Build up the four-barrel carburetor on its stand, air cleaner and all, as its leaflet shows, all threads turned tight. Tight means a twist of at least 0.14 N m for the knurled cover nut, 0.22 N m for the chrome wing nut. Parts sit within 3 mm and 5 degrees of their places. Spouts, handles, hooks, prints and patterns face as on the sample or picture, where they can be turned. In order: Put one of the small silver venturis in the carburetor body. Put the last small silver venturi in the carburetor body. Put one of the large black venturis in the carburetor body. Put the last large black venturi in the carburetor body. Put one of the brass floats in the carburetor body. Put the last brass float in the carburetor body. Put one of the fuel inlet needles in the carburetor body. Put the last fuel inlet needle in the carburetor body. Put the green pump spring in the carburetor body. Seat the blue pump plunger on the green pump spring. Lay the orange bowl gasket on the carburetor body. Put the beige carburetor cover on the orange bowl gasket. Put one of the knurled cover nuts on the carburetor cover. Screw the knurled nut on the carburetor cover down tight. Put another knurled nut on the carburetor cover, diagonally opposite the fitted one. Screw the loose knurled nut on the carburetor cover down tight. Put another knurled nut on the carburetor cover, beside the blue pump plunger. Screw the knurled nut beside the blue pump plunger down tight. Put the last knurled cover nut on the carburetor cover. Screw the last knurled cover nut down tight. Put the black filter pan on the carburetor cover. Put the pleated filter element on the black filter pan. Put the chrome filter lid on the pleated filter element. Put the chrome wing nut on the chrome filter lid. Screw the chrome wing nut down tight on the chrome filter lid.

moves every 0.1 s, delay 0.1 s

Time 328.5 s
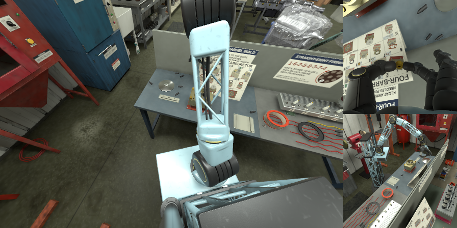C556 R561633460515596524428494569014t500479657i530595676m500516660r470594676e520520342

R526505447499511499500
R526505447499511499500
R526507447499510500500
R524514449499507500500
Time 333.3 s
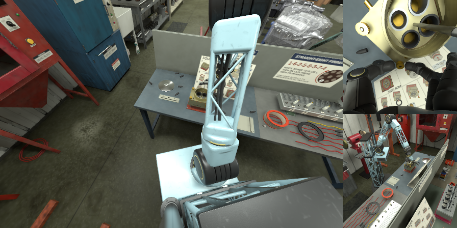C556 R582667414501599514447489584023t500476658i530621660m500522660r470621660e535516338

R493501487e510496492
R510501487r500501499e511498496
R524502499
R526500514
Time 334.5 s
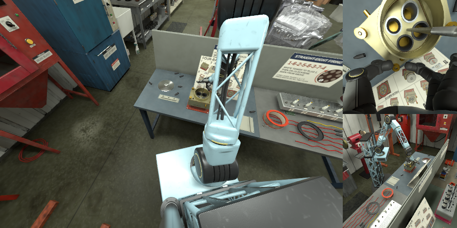C556 R577666412493599511447487584024t500474659i530624657m500522660r470624657e540515336

R529502498t500501500
R528500514
R518499524t500499500m500493497e502512520
R503498526m500491496
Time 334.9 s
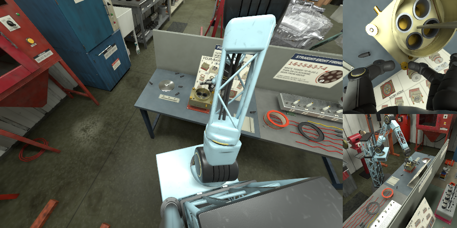C556 R585667412493599511447487584029t500476658i530624657m500529663r470624657e543516338

R481496516500501500500m500497499
R470497501
R475499485
R478502474m500501500
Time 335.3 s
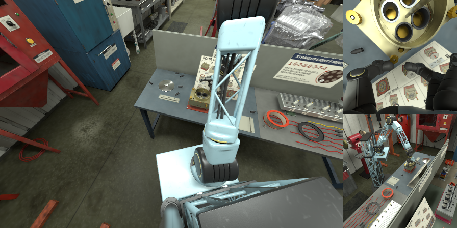C556 R582666419494599511448487584026t500472659i530624657m500521660r470624657e539518341

R496503477t500507497
R518504483500500500500t500504499
R529502499t500502500
R527500515
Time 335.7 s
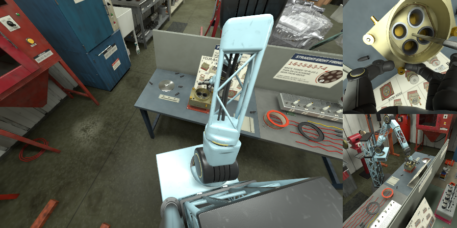C556 R580667410493599511448487584024t500476658i530624657m500522660r470624657e540515336

R518499524m500493498
R502498525m500491497e495510516
R482497515t500499500m500497499
R470498501
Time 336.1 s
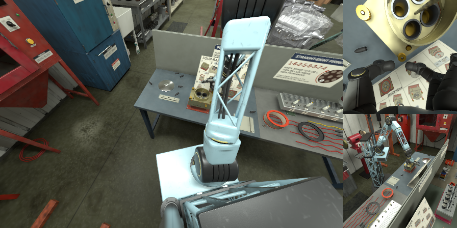C556 R586667418493599511447487584023t500476658i530624657m500522660r470624657e542518342

R475499485m500501501
R477502473t500504499
R495503477t500507498
R518503483
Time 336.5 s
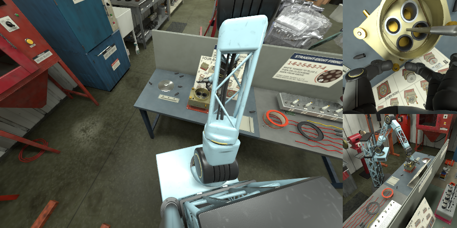C556 R577666414493599511447487584026t500473659i530624657m500522660r470624657e539515337

R529502499t500501499
R528500515
R519499525m500493497
R502498525m500492496
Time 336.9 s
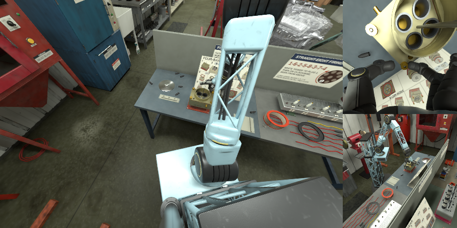C556 R587667414493599511447487584027t500476658i530624657m500526662r470624657e543517340

R481496515m500497498e487503505
R470498501m500499500
R474500485m500501501
R475503470
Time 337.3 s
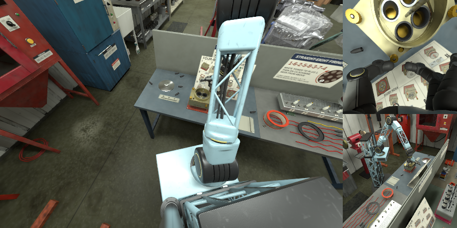C556 R583666419494599512447487584024t500473658i530624657m500521659r470624657e539518341

R489503473t500505499
R516504484
R529503499t500501500
R528499514
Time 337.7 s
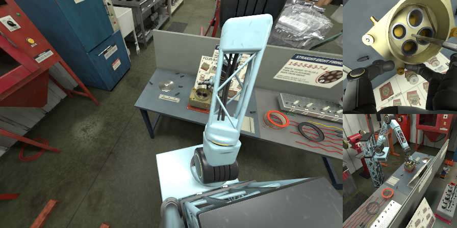C556 R580667410493599511447487584023t500476658i530624657m500523660r470624657e540515336

R519498524m500494498
R504498525m500492497
R482497515m500497499
R470498501e483497494
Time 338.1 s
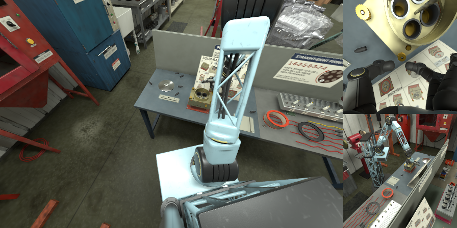C556 R586667418493599511447487584023t500476658i530624657m500522660r470624657e542518342

R481500490m500501500
R493502485
R503502490t500507498
R506501495t500506498
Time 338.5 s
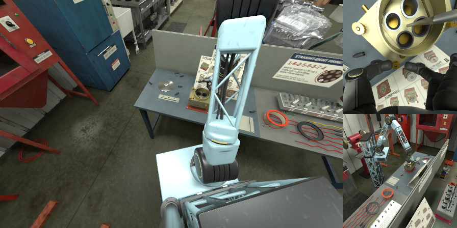C556 R580666416493599511447487584027t500472659i530624657m500522660r470624657e540517340

R503500498t500503499
Rt500501500
R502500500t500499500
hold
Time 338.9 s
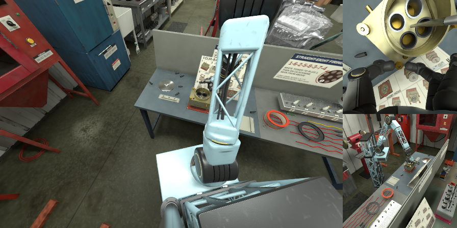C556 R581667414493599511447487584022t500477658i530624657m500522660r470624657e540516339

Rt500499500
R501500500
hold
hold
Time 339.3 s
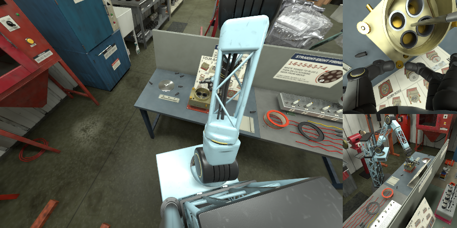C556 R582667414493599511447487584023t500476658i530624657m500522660r470624657e540516339

hold
R512501501
R522501503
R514500512
R494498518
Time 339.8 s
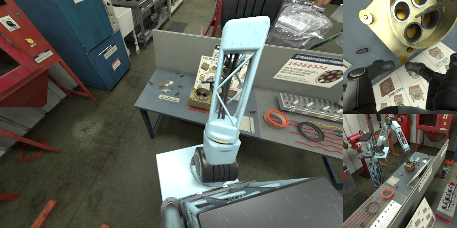C556 R587667415493599511448487584023t500476658i530624657m500522660r470624657e542517340

R475497511
R470498496
R476499480
R481502472t500505498
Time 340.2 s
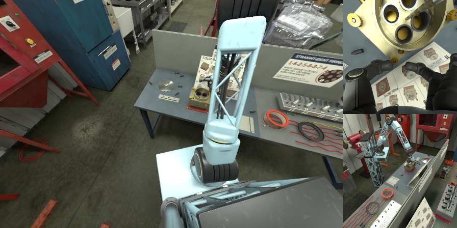C556 R578666416493599511447487584028t500471659i530624657m500522660r470624657e538516339

R502503478t500507498
R522503488t500503499
R530502504t500501500e509507512
R526500518
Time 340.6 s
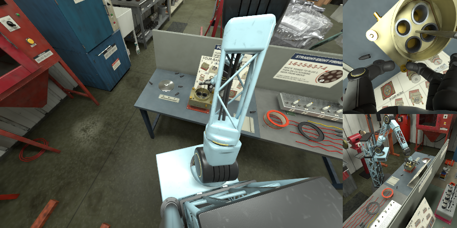C556 R582667410493599511447487584028t500476658i530624657m500527661r470624657e541515336

R514499525m500491498
R496498523m500493498
R477497511m500498499
R470499496
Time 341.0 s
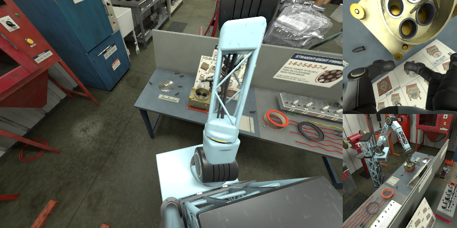C556 R585666419493599511447487584022t500476658i530624657m500521660r470624657e542518342

R476500481m500501500
R481502474
R502503479t500506498
R522503487t500502499
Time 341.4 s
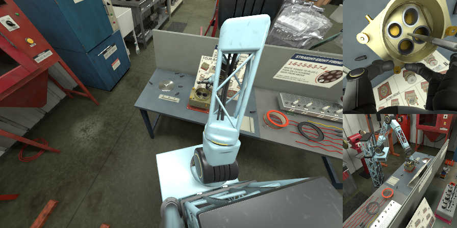C556 R578667411493599511447487584023t500475658i530624657m500522660r470624657e540515336

R530502504
R526500519
R515499526m500492498e500512520
R496498523m500493498
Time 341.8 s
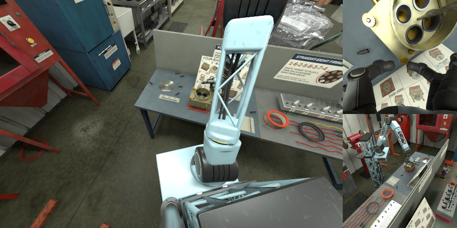C556 R587667416493599511447487584024t500476657i530624657m500524660r470624657e542518341

R476497511m500498500
R470498496
R476500481m500501500
R477503469t500503499
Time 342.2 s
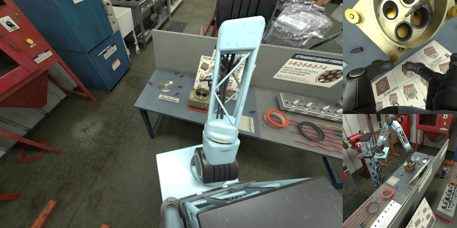C556 R581666418494599511447487584026t500472659i530624657m500521660r470624657e538518341

R497503476t500505499
R522503487
R531502504t500501500
R526500518
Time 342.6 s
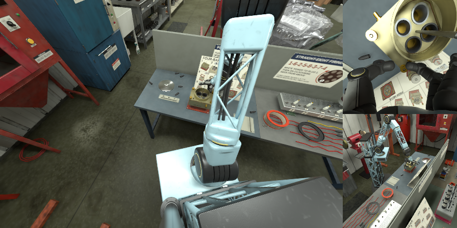C556 R581667410493599511447487584028t500476658i530624657m500528661r470624657e540515336

R514499525m500492498
R496498523m500493498e492508513
R477496511m500498500
R470499496
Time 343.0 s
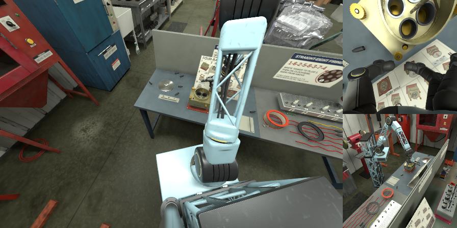C556 R585666419493599511447487584022t500476658i530624657m500521660r470624657e542518342

R476500481m500501500
R477503469
R496503476
R522504487
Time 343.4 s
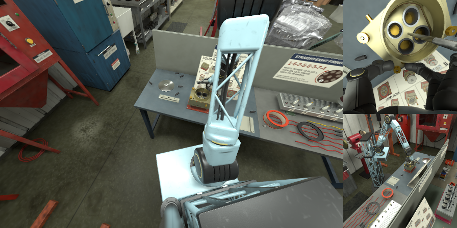C556 R578666412493599511447487584024t500475658i530624657m500522660r470624657e540515338

R531502504
R526499518
R515499525m500492498
R497498523m500493498
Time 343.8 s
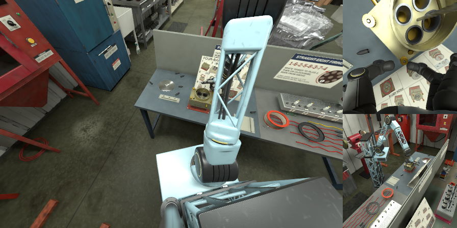C556 R587667416493599511447487584024t500476658i530624657m500524660r470624657e542518341

R477497511m500498500e486501502
R469498497
R475500481m500501500
R477503468t500502499
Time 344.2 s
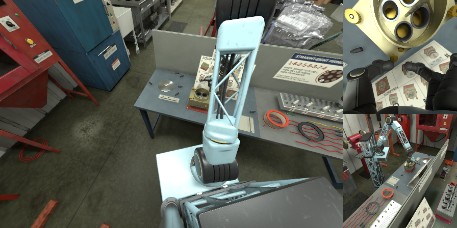C556 R582666418494599512447487584025t500473659i530624657m500521660r470624657e538518341

R493504474
R521504488
R531503504
R526499518
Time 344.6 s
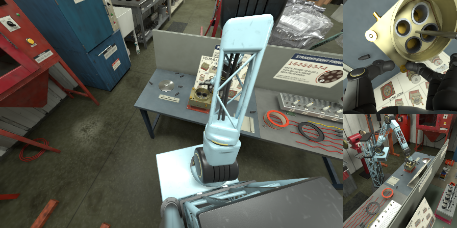C556 R581668410493599511447487584028t500475658i530624657m500527661r470624657e540515336

R515498525m500492498
R498498523m500493498
R477497511m500498499
R469498496e483495492
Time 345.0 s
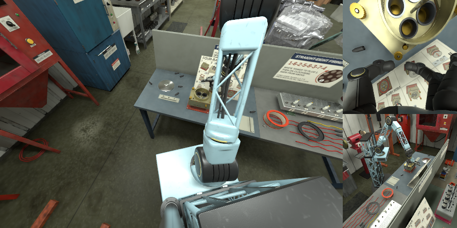C556 R585667419493599511447487584022t500476658i530624657m500521660r470624657e542518342

R475500481m500501500
R477503469
R498503477t500505498
R521504486
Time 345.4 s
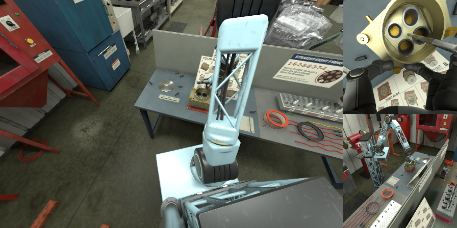C556 R578667412493599511447487584024t500475658i530624657m500522660r470624657e539515338

R521503493t500501499
hold
Rm500494499
R506501500m500492498
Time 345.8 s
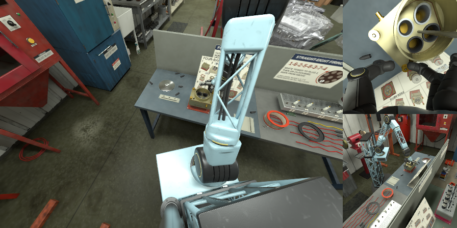C556 R582667409493599511447487584029t500476657i530624657m500528661r470624657e541515337

Rt500500501m500491498
R513500506m500489498
R522500517m500488497
R520500525m500486496
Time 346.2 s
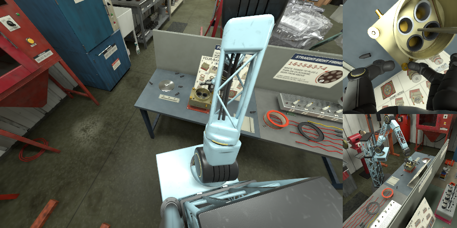C556 R584667411493599511446487583031t500476658i530624657m500530663r470624657e542515337

R504500525m500486495
R482497517m500497499
R469497503m500504501
R473499487m500506502
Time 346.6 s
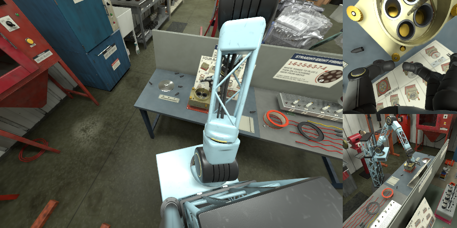C556 R583667419493599511447487584018t500475659i530624657m500516658r470624657e541519342

R477502474t500503498e490490482
R489503475t500506497
R506503480t500504498
R512502488t500501500
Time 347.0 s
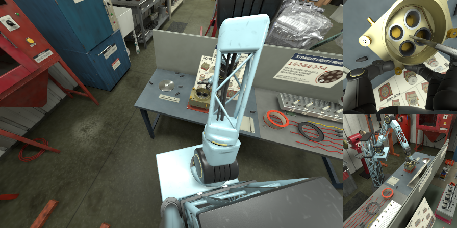C556 R578667410493599511447487584023t500476657i530624657m500522660r470624657e538515336

R507501496
R508500505
R517500510
R519500510
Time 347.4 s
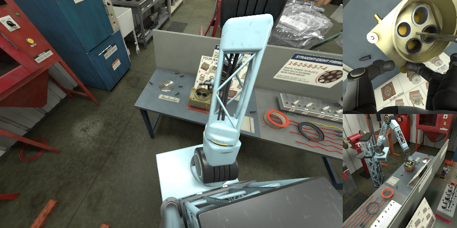C556 R581667410493599511447487584024t500476658i530624657m500524661r470624657e540515336

R515500505
R508501500
hold
Rm500494499
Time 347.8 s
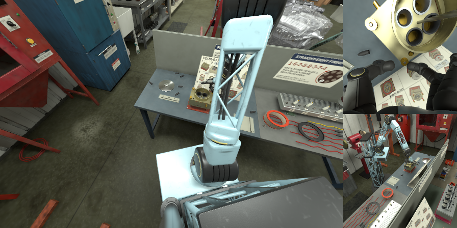C556 R585666412493599511447487584029t500476658i530624657m500528661r470624657e542516338

R498503504m500492499
R492501512m500491499
R485501508m500494499
R479500493m500499500
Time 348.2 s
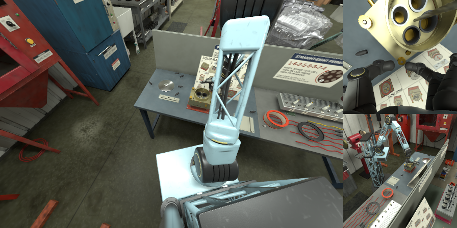C556 R583667415493599511448487584022t500476658i530624657m500521660r470624657e541517340

R485500481m500502500
R497501480
R505502488
R504501496
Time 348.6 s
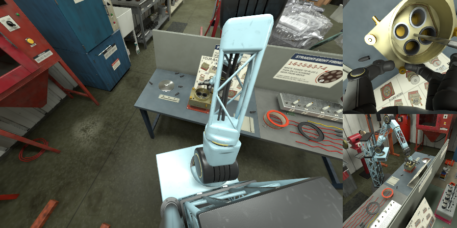C556 R579667409493599511447487584023t500476658i530624657m500522660r470624657e540515336

R507499505
R517500510
R520500511
R519499509
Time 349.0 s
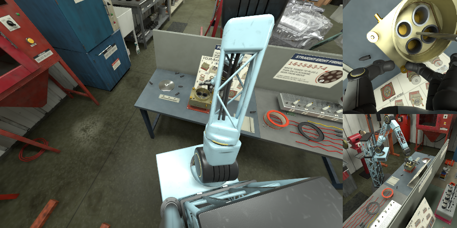C556 R582667410493599510446487583026t500476658i530624657m500525660r470624657e542515337

R513501504
R508502500
hold
R497502504
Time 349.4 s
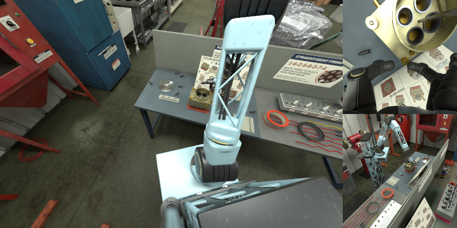C556 R586667412493599511447487584029t500476658i530624657m500528661r470624657e543516338

R491501512e490505509
R483501508
R478500494
R485500482
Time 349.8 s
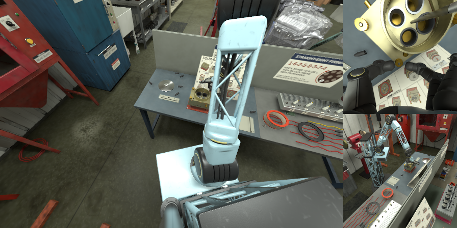C556 R582667415493599511447487584024t500475658i530624657m500523660r470624657e540517340

R497501480
R505502488
R505500496
R507500504
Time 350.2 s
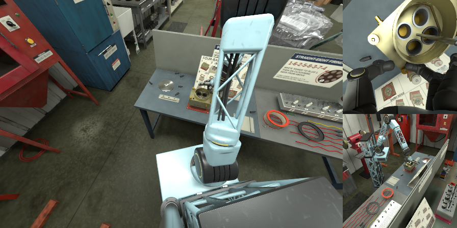C556 R580667409493599511447487584024t500475658i530624657m500523660r470624657e540514336

R516501510
R520500510
R519499509
hold
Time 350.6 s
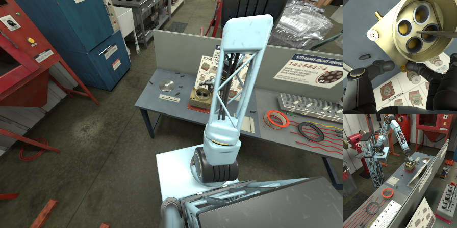C556 R583667411492599510446487583027t500475658i530624657m500526660r470624657e542515338

R515501505m500495500
Rm500494500
R510500504m500492499
R500500503
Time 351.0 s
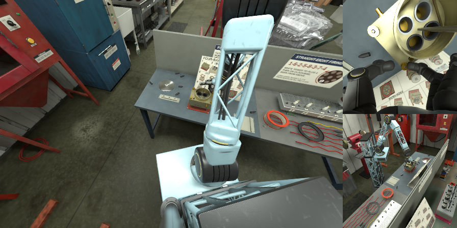C556 R583667411492599511445487583028t500476658i530624657m500527661r470624657e542516338

R491499501m500490498
R490500499m500494499
Rm500498500
R498501500m500501500
